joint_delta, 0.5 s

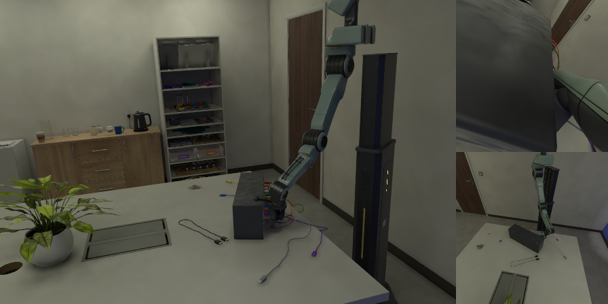R joints -85 29 39 -22 -98 155, 212 439 783, 9 6 -99, 43 -90 -1, 2, tips 22 41 129, 24 73 131, 8 52 90, -14 48 79. Torso joints 797. Base. Camera -638 1734 1574, 63 -73 -26, -77 -64 -5

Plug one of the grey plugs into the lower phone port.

R502496506499498497498t500505500i501495500m500500499r500500500 B500500500
